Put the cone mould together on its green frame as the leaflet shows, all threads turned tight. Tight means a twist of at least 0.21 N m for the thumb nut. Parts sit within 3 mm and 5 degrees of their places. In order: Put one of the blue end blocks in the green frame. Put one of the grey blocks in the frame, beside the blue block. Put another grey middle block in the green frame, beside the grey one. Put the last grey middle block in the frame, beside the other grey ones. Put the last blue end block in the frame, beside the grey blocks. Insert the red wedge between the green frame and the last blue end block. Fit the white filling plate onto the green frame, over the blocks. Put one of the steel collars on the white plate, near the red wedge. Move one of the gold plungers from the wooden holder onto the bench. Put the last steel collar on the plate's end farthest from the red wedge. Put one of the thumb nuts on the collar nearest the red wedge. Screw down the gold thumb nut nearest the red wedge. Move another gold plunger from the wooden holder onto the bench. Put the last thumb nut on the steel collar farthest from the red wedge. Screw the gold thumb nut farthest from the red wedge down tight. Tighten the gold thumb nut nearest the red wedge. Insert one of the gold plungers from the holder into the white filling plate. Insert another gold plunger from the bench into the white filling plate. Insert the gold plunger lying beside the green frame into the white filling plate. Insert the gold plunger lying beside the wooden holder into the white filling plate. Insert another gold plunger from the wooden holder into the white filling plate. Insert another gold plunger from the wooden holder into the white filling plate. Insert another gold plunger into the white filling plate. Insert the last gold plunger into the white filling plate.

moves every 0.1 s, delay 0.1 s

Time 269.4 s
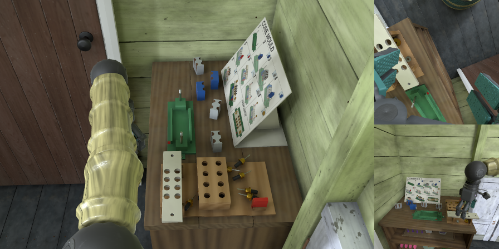C548 R453699416499600500423499564112e470624298

hold
R500499500
R500496500e500496500
R500492500e500492500
R499489500e500489500
R499486500e500486500
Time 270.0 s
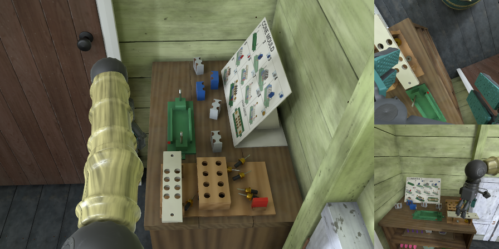C548 R453697416499600500423499564112e470622298

R500482500e500482500
R500479500e500479500
R499477500e500478500
R499474500e499477500
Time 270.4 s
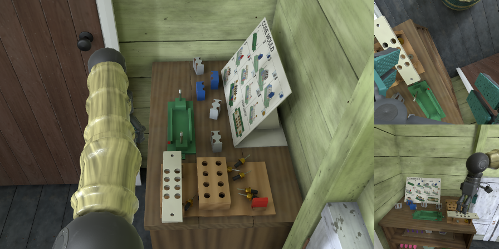C548 R453690416499600500423499564112e469615298

R500473500e498477500
R500477500e499478500
R500479500e500479500
R500479500e500479500
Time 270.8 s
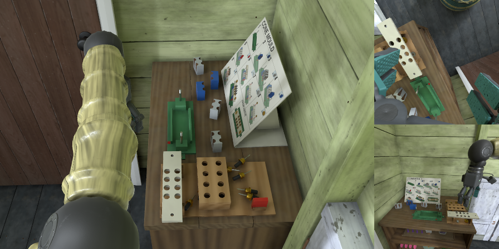C548 R453679416499600500423499564112e469605298

R499480500e500480500
R499480500e500480500
R499480500e500480501
R500481500e501480501
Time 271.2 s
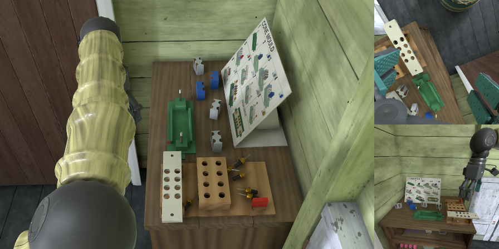C548 R453670416499600500423499564112e469597298

R500480500e500479500
R500479500e500479500
R499477501e500479500
R499479500e500479500
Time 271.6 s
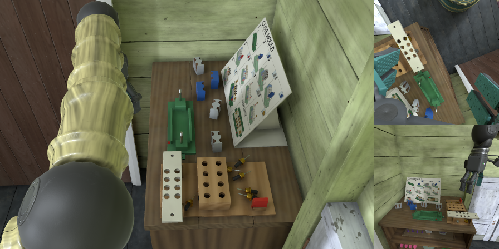C548 R453661416499600500423499564112e469588298

R500480500e500479500
R500480500e500479500
R500478500e500479500
R499479500e500479500
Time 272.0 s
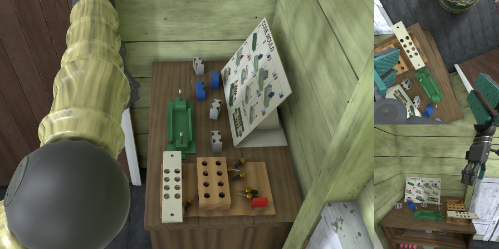C548 R453652416499600500423499564112e469579298

R499480500e500479500
R500479500e500479500
R500479501e500479500
R499478500e500479500
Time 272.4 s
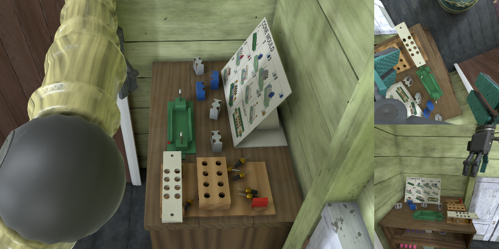C548 R453643416499600500423499564112e469569298

R499478500e500479500
R500479500e500479500
R500480500e500479500
R499480500e500480500
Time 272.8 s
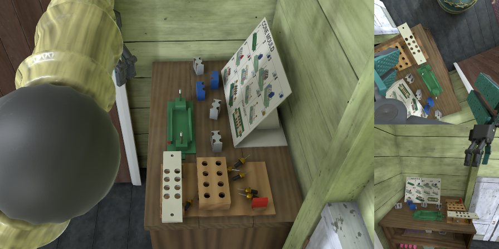C548 R453634416499600500423499564112e469560298

R499480500e500480500
R500479500e500480500
R500480500e500480500
R500480501e500480500
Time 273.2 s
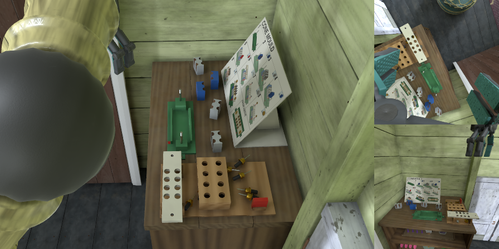C548 R453625416499600500423499564112e469552298

R499480501e500480501
R499480500e500480500
R499480500e500480500
R500481500e501480500
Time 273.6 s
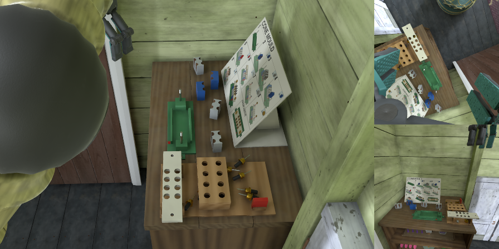C548 R453617416499600500423499564112e469543298

R500483500e501480501
R500486500e502482501
R499489500e501487500
R499493500e500493500
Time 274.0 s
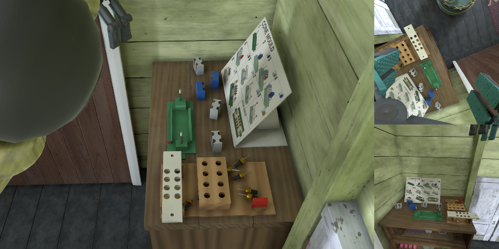C548 R453610416499600500423499564112e470535298

hold
hold
hold
B503500503
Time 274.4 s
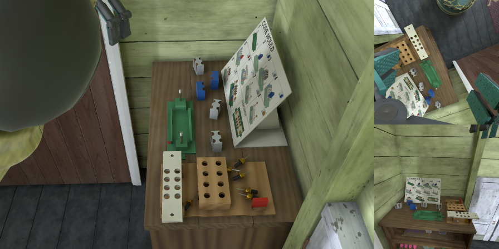C548 R453608416499600500423499564112e470533298

B512500515
B525501531
R501502506 B537502547
R501503509 B547502558
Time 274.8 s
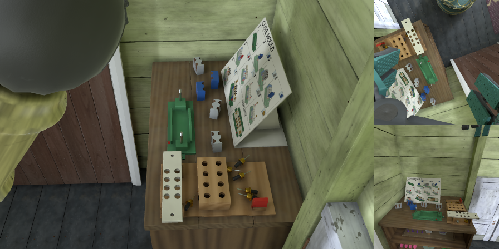C548 R450607427499600501419499559112e473533308

B552503564
B553503566
B550503561
B542502552
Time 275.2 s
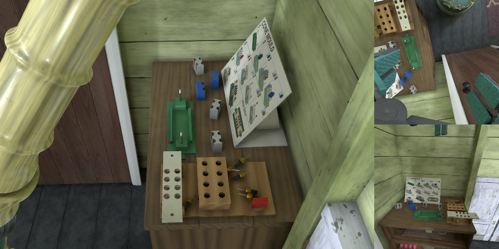C548 R438608467499600500409499542112e483533352

B531501538
B518501521
R499497493
R500497493
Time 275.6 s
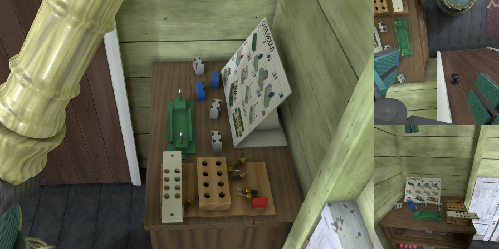C548 R429608486499600499406500533112e485533380

hold
hold
hold
R500500501
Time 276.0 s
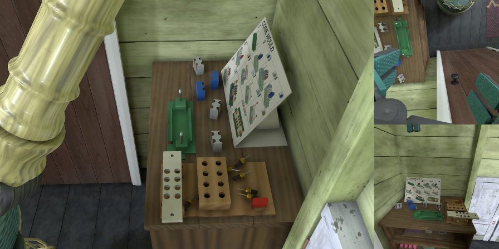C548 R430608485499600500406499534112e485533380

hold
hold
hold
hold
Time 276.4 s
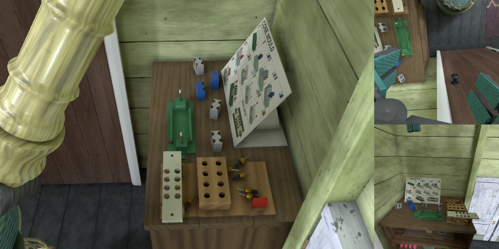C548 R430608484499600500406499534112e485533380

R503506502500496500466
R509514504500491500500
R518528509500485500500
R525540513500479500500e525526515
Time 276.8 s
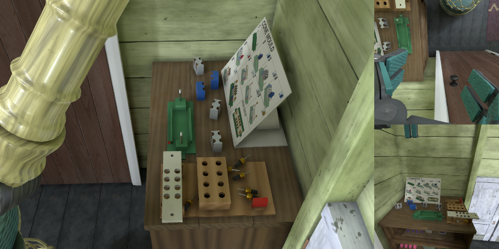C548 R432612486499600500403499525084e487535381

R529548515500476500500e529533517
R532550516500476500500e528534517
R532551516500476500500e526534517
R531551516501477500500e524534516
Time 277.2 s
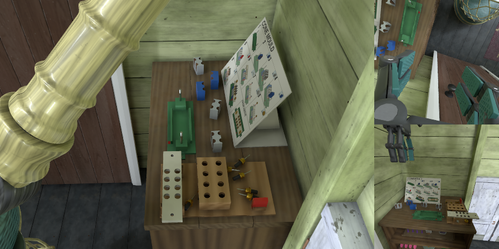C548 R446633492499600499401499490078e499547388

R532552516501478499500e522534514
R533552516501478499500e520534514
R532551516501479500500e518534514
R531551516500480500500e516534514
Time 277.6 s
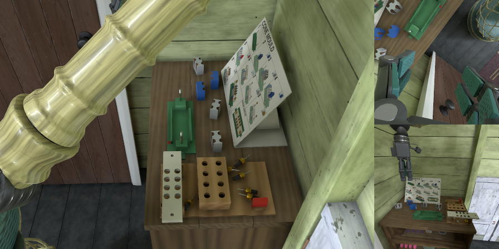C548 R460655499499600500409499458078e508562394

R532551516500480499500e514534514
R532551517501480499500e513534513
R532551517501480500500e511534513
R532552516501480500500e510534513
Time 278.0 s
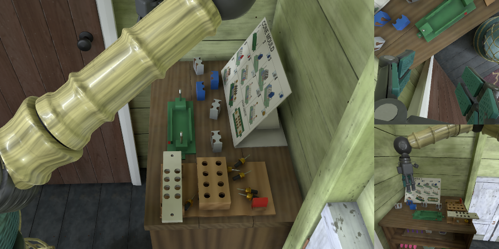C548 R474678506500600499426499432078e515577401

R532552516501479500500e509535513
R532551516501479499500e507535514
R532551516501478499500e505535514
R531551516501478500500e504537514
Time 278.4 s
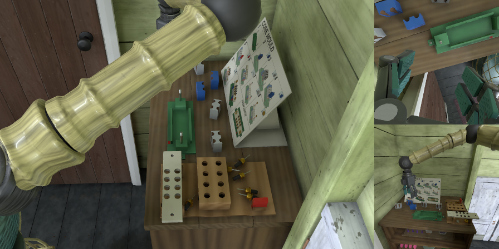C548 R488700513499600499451499413078e519593407

R531551517501477500500e502538515
R532551517501476499500e501538514
R530548516501475499500e499537515
R527543514500477499500e498534512
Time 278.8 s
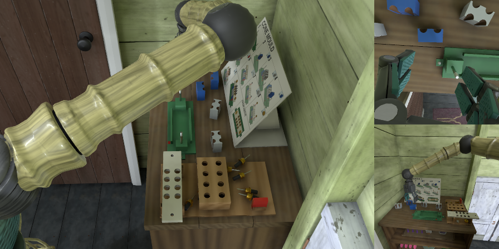C548 R502723519499600499485499401078e520609413

R519530510501483499500
R511519507501488500500
R505507504
hold
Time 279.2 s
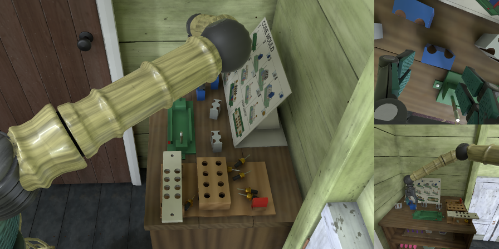C548 R510735523499600499508499400078e519621417

R499498501501500499500
R499499500
hold
hold
hold
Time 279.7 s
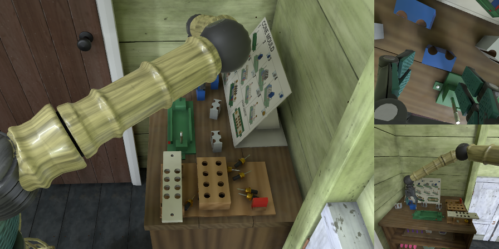C548 R510735523500600500508500400078e519621417

R499499500
hold
R499499500
R499499500
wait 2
R499507500
R500516500
R500523500500501500500
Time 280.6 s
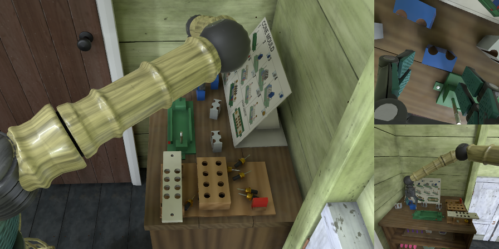C548 R510737523500600500508500400078e519621418

R500524500
R499518499e499514504
R499510500
R499505500
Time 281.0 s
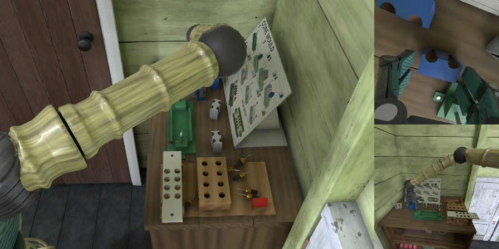C548 R510745523500600500507500400078e518627420

hold
hold
hold
R500499500500500500470
hold
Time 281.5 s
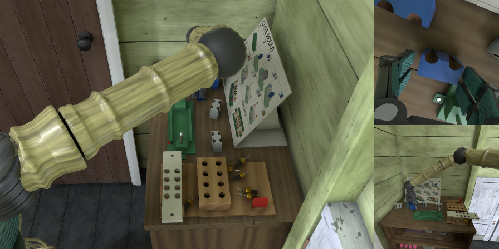C548 R510746523500600500508500400078e518628420

hold
hold
hold
hold
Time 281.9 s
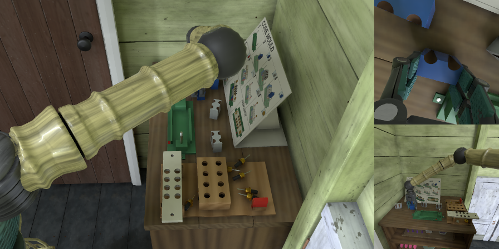C548 R510746523500600500507500400057e518628420

R499495500
R499487500
R499479499500505500500
R498474497500514500500
R496471488500525500500e507477487
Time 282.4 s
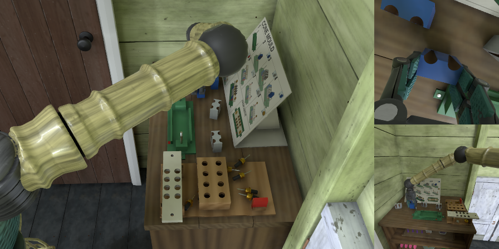C548 R510742523500600500505500400057e518625419

R494469475500535500500e512472478
R491470463500542500500e514467471
R488474456500544500500e514468468
R485482456499543501500e508467474
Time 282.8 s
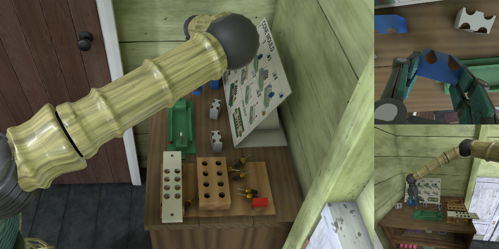C548 R507730514500600501457501409057e522613410

R481496464499543501500e496465490
R478509474499543501500
R477520486499542500500
R479525494499539500500
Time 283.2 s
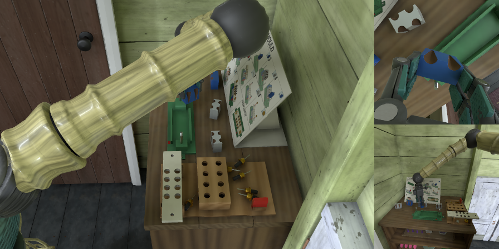C548 R500727499500600501412500453057e523599404

R485520499499529500500e490501517
R491511500500518500500
R496503500501508500500
hold
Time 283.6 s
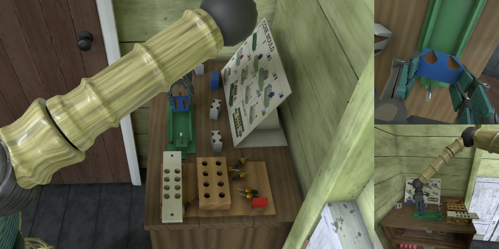C548 R493736497500600500400500496057e518599411

R500499500500500500500
hold
R499499500
hold
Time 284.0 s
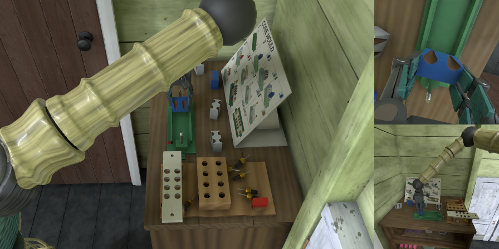C548 R493736497500600500400500498057e518599411

hold
R499499500
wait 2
R500506500
R501513500
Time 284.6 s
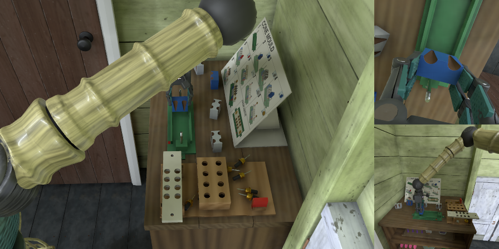C548 R493736497500600500400500497057e518598411

R501517501
R500515502
R499511503
R499506503
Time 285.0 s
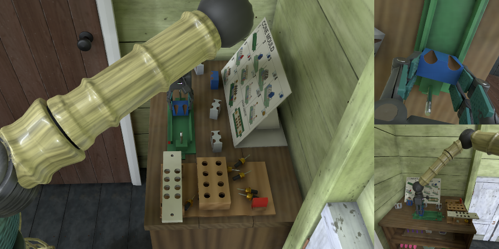C548 R494742498500600500400500497057e517602414

R499502503
hold
hold
R499501500500500500520
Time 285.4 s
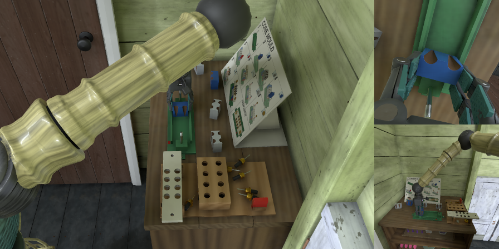C548 R493744499500600500400500497057e516603416

Re502503498
hold
hold
R500498500
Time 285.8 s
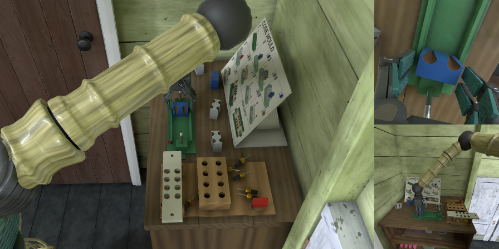C548 R493744499500600500400500497078e517604415

R500491500
R500482500
R504476500500494500500
R511476499500487500500
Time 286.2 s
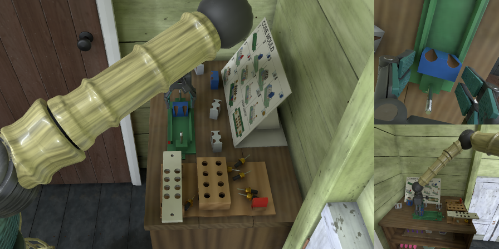C548 R493741499500600500400500497078e517602414

R527485499500476500500e518508477
R543497498499466500500e524522472
R550503497499461500500e522525474
R549503498500460500500e517520478
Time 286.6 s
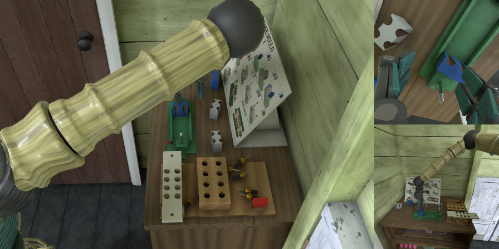C548 R504734498500600500407500464078e523604405

R543501498500459500500e513517483
R538499498500457499500e511516485
R532498499501461499500e509513487
R522499499500471500500e506509491
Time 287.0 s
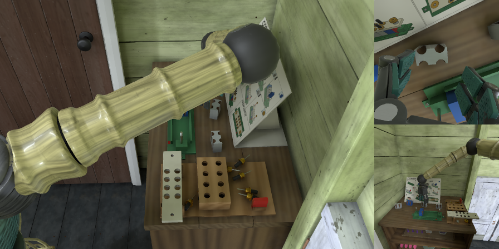C548 R523735497500600500445499417078e530612397

R512499499500482500500
hold
hold
hold
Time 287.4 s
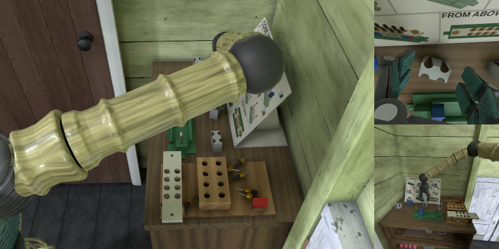C548 R530735497499600500471500404078e531615394

hold
hold
hold
R500499500
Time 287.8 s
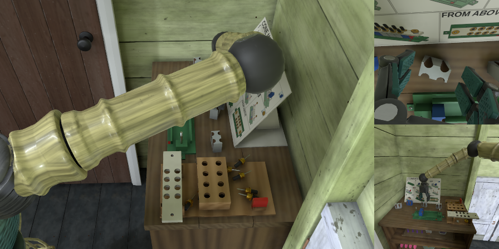C548 R530735497500600500471500404078e531615394

R500500500
hold
hold
hold
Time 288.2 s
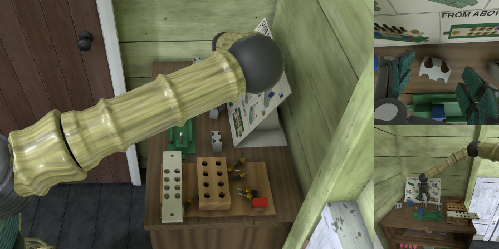C548 R530735497500600500471500404078e531615394

R499507500
R499515500
R499522500
R499524501
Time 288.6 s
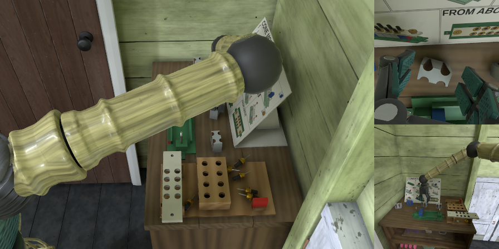C548 R530739497500600500471500404078e531616395

R499519500
R499511499
R499504500
hold
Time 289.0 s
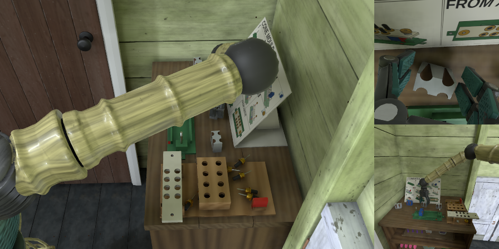C548 R530746497500600500471500404078e530620398

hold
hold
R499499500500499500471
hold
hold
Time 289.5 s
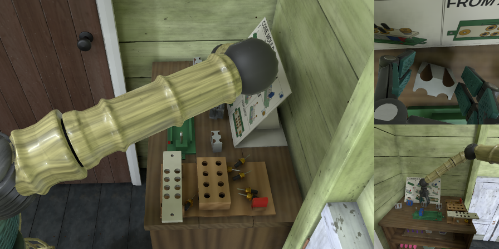C548 R530746497500600500472500404072e530620399

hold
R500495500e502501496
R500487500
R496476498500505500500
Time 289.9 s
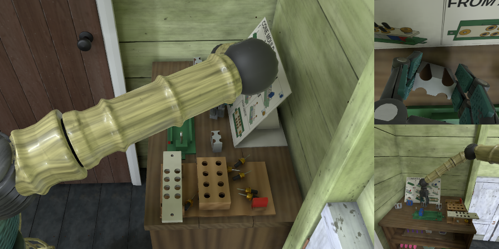C548 R530746497500600500472500404058e530620398

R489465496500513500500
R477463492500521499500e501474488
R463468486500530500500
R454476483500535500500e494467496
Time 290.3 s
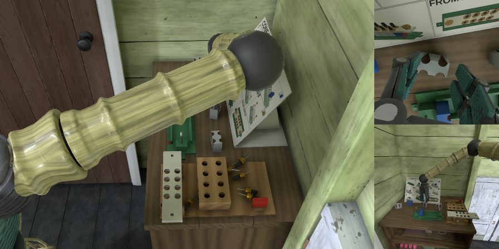C548 R525733495500600501455501411055e531612394

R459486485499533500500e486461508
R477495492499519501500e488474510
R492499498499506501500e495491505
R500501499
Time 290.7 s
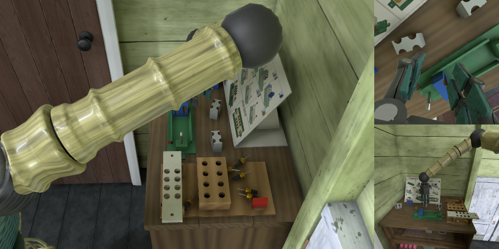C548 R510727490500600501422501437049e527598394

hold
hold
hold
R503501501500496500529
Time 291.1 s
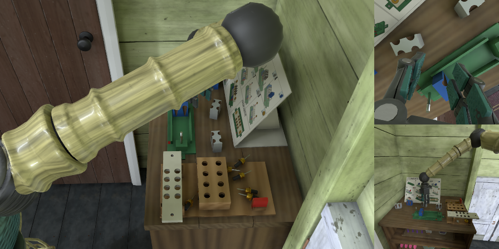C548 R510727489500600500422500437049e527598394

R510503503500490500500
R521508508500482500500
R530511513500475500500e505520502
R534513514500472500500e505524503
